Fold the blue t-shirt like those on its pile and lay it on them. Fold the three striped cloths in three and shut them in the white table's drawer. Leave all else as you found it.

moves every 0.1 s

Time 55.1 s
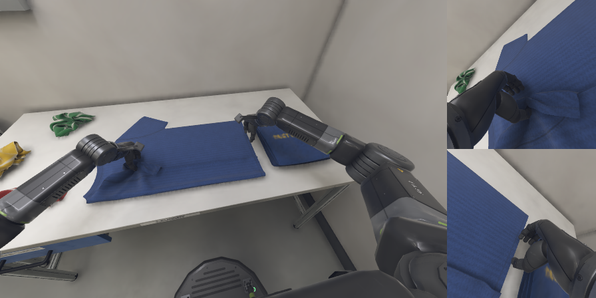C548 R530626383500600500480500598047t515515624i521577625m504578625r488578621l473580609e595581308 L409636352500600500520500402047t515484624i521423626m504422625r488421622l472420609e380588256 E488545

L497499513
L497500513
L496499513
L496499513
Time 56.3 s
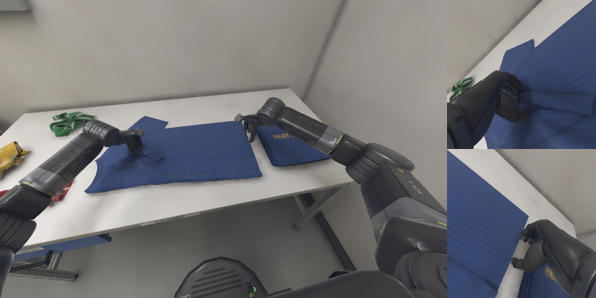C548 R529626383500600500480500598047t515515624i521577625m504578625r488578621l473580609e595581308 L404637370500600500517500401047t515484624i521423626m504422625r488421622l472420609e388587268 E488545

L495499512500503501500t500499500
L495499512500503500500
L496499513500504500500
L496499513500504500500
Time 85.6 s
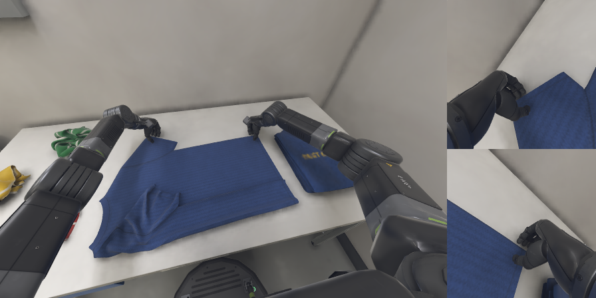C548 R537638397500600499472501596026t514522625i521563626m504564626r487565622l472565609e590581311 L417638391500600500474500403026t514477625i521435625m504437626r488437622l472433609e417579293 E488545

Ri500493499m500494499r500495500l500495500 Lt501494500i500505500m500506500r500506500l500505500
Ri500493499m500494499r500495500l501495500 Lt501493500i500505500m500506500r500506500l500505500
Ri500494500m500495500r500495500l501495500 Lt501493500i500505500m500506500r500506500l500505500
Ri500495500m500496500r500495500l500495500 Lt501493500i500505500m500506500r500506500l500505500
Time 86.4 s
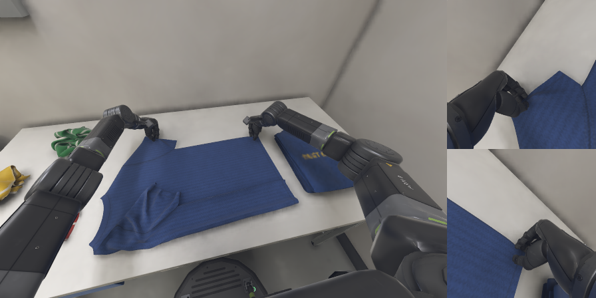C548 R536638397500600499472500596014t514522625i521548625m504552625r487553622l472553609e590581311 L417638391500600500474500403004t515468625i521447626m504450626r488452621l472446609e417579293 E488545

Rm500495500r500495500 Li500505499
Rt501508499i500501500m499500500 Lt501485496i499506498m501504498
Rt502522495i499494498m500498498 Lt503472490i499513494m501508496
Rt503535489i498487494m501495496 Lt505464483i498518491m501510494
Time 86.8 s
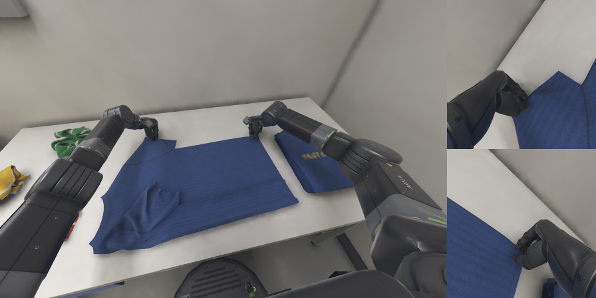C548 R536638397500600499472501596004t515528624i521546624m504549625r487547622l472549609e590581311 L417638391500600500474500403000t515464624i522451625m504453626r488453621l473451609e417579292 E488545

Rt504538484i498483491m501492495 Lt504465483m501511494
hold
Rt504533485i497481490m500491496 Lt505466483i496520490
hold
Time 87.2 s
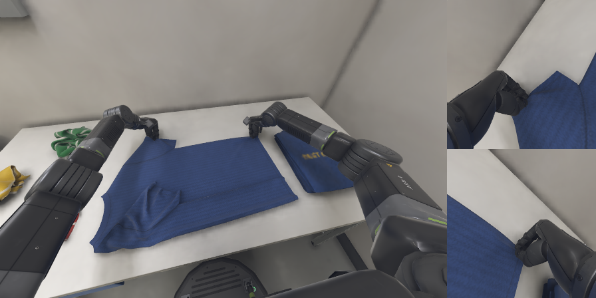C548 R536638397500600500472500596000t515536623i521547625m505547624r487547622l472549609e590581311 L417638391500600500474500403000t515462624i522450625m504453626r488453621l473451609e417580292 E488545

hold
Rt504533484
hold
Rm498490495
hold
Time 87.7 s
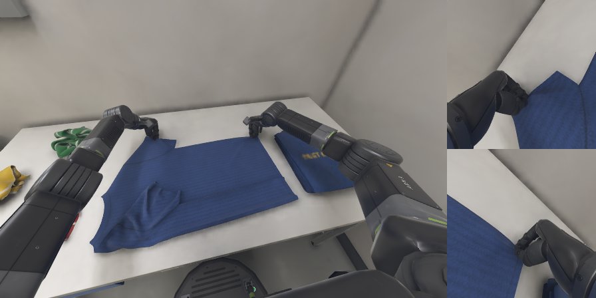C548 R536638397499600500472500596000t515536623i521547625m504546624r487547622l472549609e590581311 L417638391500600500474500403000t515462624i522450625m504453626r488453621l473451609e417580292 E488545

hold
Rt505534484
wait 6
R501502498 L499501498
R501500498 L500498498
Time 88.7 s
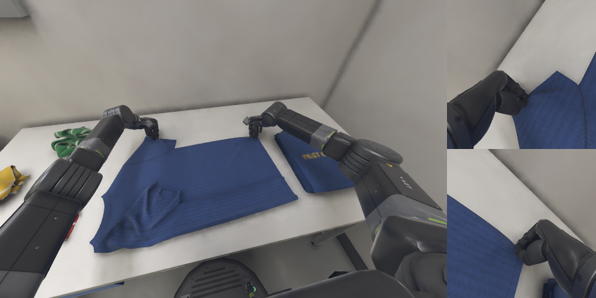C548 R536638397499600500472500596000t515537624i521548625m503545624r487547622l472549609e590581311 L417638391500600500474500403000t515461624i522450626m504453626r488453621l473451609e416580292 E488545

R501497498 L500495497
R501493497 L500491496i497521489
R500490496t505533483 L500488496t505467483
R500489496e503493500 L500487496
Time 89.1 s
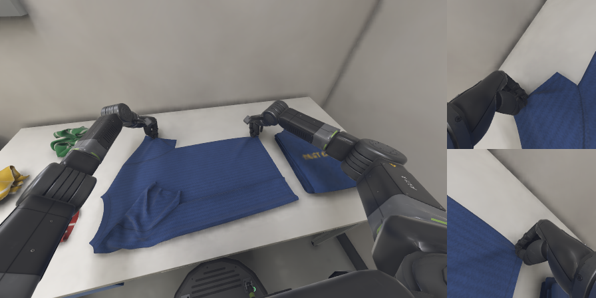C548 R537636396500600500472500596000t515538623i521547625m503545624r487547622l472549609e592580310 L418635390500600500474500403000t514460623i521450626m504452626r488453621l473451609e413581289 E488545

R500489497 L500488495i497522489
R500489497 L501489496
R500492497 L500492497
R500494498 L499493498
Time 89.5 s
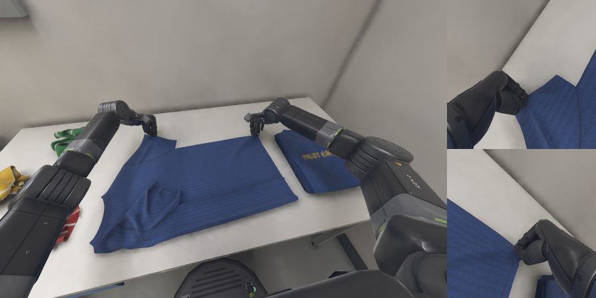C548 R537633395500600500472500596000t515538623i521547625m503545625r487547622l472549609e593578310 L418631389500600500474500403000t514459623i522450626m504452627r488453621l473451609e410581288 E488545

R500496499
hold
hold
hold
hold
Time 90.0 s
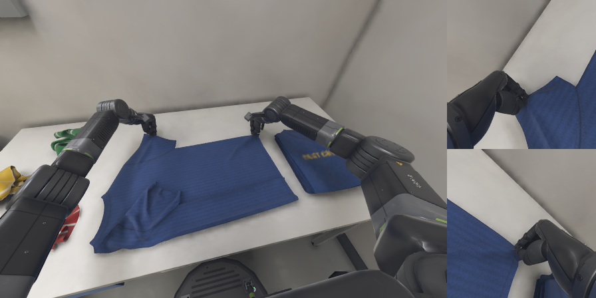C548 R537632395500600500472500596000t515538623i521547625m503545625r487547622l472549609e593577310 L417630389500600500474500403000t514459623i522450626m504452627r488453621l473451609e410580288 E488545

R500498498501500500500 L501494497500499500500e495497498
R500496496 L501489494501498500500
R501494495502500500500 L501484491501497500500
R501492494503500501500 L502482489501496500500
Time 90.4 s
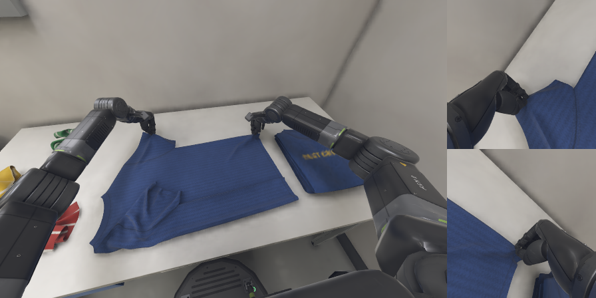C548 R537631394500600501472499596000t514538623i521547625m503545625r487547622l472549609e595577309 L418627387500600501477501403000t514459623i522450626m504452627r488453621l473451609e405580286 E488545

R501493493503500501500 L503480488501495500500
R501493493502500501500 L503479488501495499500
R501492493502500501500 L503479488501496499500
R501492493502500501500 L503481487501496499500
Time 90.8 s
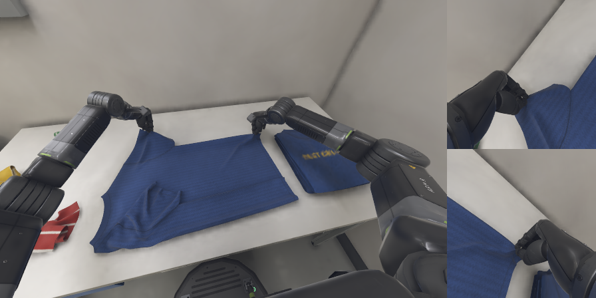C548 R538627391498600506472494596000t514538623i521547625m503546625r487547622l472549609e599577307 L419617382500600503484503401000t514459623i522450626m504452627r488453621l473451609e399581282 E488545

R502493493502500500500 L503482485500496500500
R501493493502500500500 L504483484500496500500
R501492493502500501500 L504483483501497500500
R502492492502500501500 L504484483501497500500
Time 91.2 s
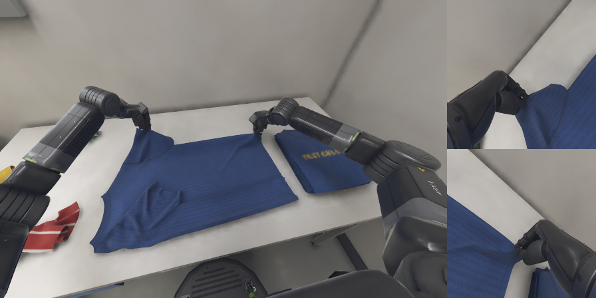C548 R539625389497600509472491596000t514538623i521547625m503546625r487547622l472549609e602576305 L421610376500600504490504401000t514459623i522450626m504452627r488453621l473451609e394581278 E488545

R502493492503500500500 L504484483501497499500
R502494492502500500500 L504484483500496499500
R502494492502500501500 L504485482500496500500
R502494491502500501500 L505487481501496500500
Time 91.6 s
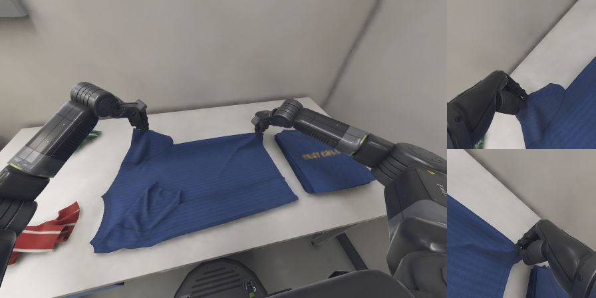C548 R540623386496599512473487595000t514538623i521547625m503546625r487547622l472549609e605576302 L423604369500600505495505400000t514459623i522450626m504452627r488453621l473451609e390581274 E488545

R502495491502500501500 L506490480501497500500
R502495491502500501500 L506490479500497500500e491498492
R502496491502500500500 L505491479500496500500e491497492
R502496490502500500500 L505491479501496500500
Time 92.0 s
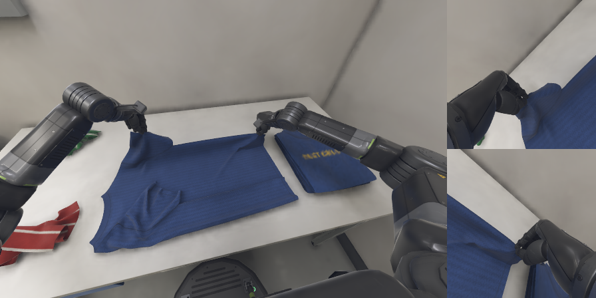C548 R540621383496599515473484595000t514538623i521547625m503546625r487547622l472549609e608575300 L426600360499600507501507400000t514459623i522450626m504452627r488453621l473451609e386580270 E488545

R502496491502500501500 L506492479501496500500
R503496491503500501500 L506492479500496500500
R502497490 L506494478500496500500
R502499490502500500500 L506497478501497500500
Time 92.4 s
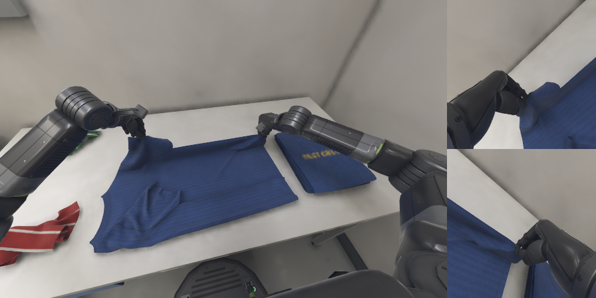C548 R542620379495598518473481594000t514539623i521547624m503546625r487547622l472549609e611575297 L428598351499600508507508401000t514459623i522450626m504452627r488453621l473451609e383581267 E488545

R502500490502500501500 L506499478501497500500
R502499490502500501500 L506499477500496500500
R503499491502500501500t506527485 L507499477500496500500
R502499491503500500500 L507499478501496500500
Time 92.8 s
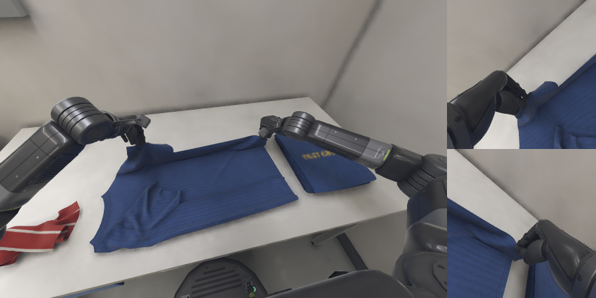C548 R542620376493598521473478594000t513543622i521545624m502547625r487547622l472549609e614575293 L431598344498600509512509401000t514459623i522450626m504452627r488453621l473451609e382582264 E488545

R502500490503500500500 L506501478501496500500
R503501490502500501500 L505503478501496500500
R502501491502500501500e506496494 L505505479500496500500
R502501492502500500500 L506507479500497500500
